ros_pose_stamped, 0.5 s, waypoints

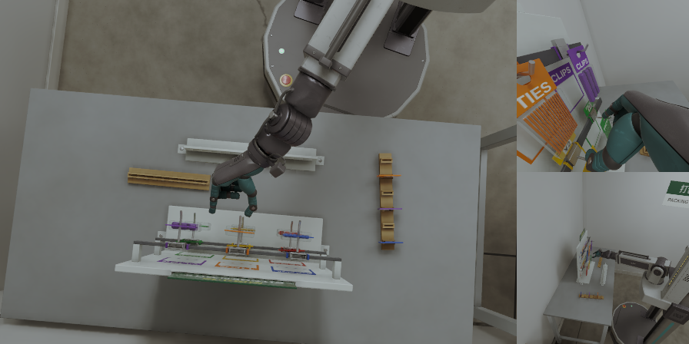R 706 -156 981, 77 23 -60, 26 -96 -4, 36, tips 15 9 122, 15 85 123, 6 36 85, -8 31 77, -18 32 69. Base. Camera 714 -91 2066, -9 -3 -99, -34 94 0
pose: {position: {x: 0.7063, y: -0.1558, z: 0.9809}, orientation: {x: -0.886, y: -0.110, z: -0.443, w: 0.077}}
gripper: {position: 0.0361}
thumb: {thumb_x: 0.0151, thumb_y: 0.0095, thumb_z: 0.1220}
index: {index_x: 0.0154, index_y: 0.0855, index_z: 0.1228}
middle: {middle_x: 0.0063, middle_y: 0.0357, middle_z: 0.0852}
ring: {ring_x: -0.0085, ring_y: 0.0310, ring_z: 0.0768}
little: {little_x: -0.0182, little_y: 0.0320, little_z: 0.0692}
base: {forward: 0.0000, left: 0.0000, turn_left: 0.000}

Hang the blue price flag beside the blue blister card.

pose: {position: {x: 0.6683, y: 0.0104, z: 0.9590}, orientation: {x: -0.978, y: -0.133, z: -0.162, w: 0.017}}
gripper: {position: 0.0402}
thumb: {thumb_x: 0.0152, thumb_y: 0.0068, thumb_z: 0.1219}
index: {index_x: 0.0156, index_y: 0.0880, index_z: 0.1226}
middle: {middle_x: 0.0061, middle_y: 0.0360, middle_z: 0.0870}
ring: {ring_x: -0.0093, ring_y: 0.0315, ring_z: 0.0778}
little: {little_x: -0.0183, little_y: 0.0330, little_z: 0.0705}
base: {forward: 0.0000, left: 0.0002, turn_left: 0.000}
